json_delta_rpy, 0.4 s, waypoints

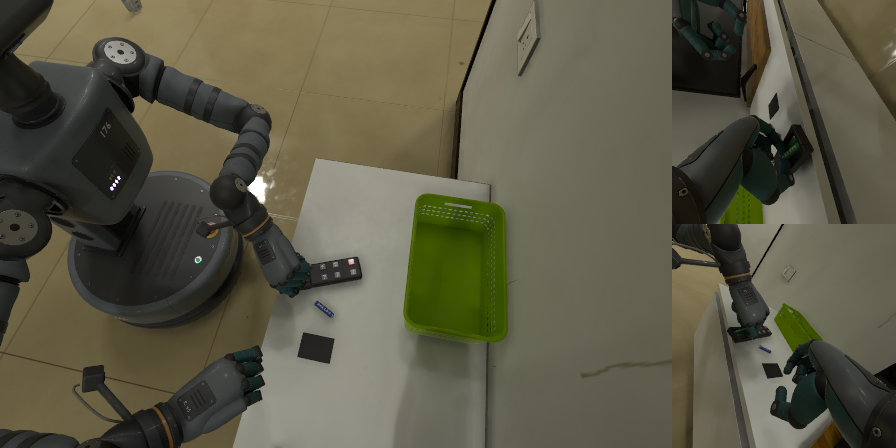R 450 -300 91, 22 26 -94, 60 72 34, 10, tips 18 29 106, 18 65 108, 6 43 74, -10 40 66, -21 39 60. L 484 -99 16, 52 21 -83, -37 93 0, 0, tips 17 -35 106, 19 -56 108, 7 -44 65, -10 -42 58, -22 -41 52. Camera 614 -332 714, -11 45 -88, 98 20 -2

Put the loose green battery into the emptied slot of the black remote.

{"right": {"position": {"x": 0.0, "y": -0.1, "z": -0.1}, "thumb": {"thumb_x": -0.1, "thumb_y": 0.0, "thumb_z": 0.0}, "index": {"index_x": 0.0, "index_y": 0.0, "index_z": -0.1}, "middle": {"middle_x": 0.0, "middle_y": 0.0, "middle_z": 0.1}, "ring": {"ring_x": 0.0, "ring_y": -0.3, "ring_z": -0.1}, "little": {"little_x": 0.2, "little_y": -0.1, "little_z": 0.1}}, "left": {"position": {"x": 0.0, "y": 0.0, "z": -0.9}, "rotation": {"roll": 0.0, "pitch": -0.1, "yaw": -0.8}, "grip": 0.05, "thumb": {"thumb_x": -0.2, "thumb_y": 3.5, "thumb_z": 0.6}, "index": {"index_x": -0.7, "index_y": -3.2, "index_z": -0.2}, "middle": {"middle_x": 0.0, "middle_y": 0.0, "middle_z": 1.7}, "ring": {"ring_x": -0.1, "ring_y": -0.3, "ring_z": 0.7}, "little": {"little_x": 0.3, "little_y": 0.1, "little_z": 0.5}}}
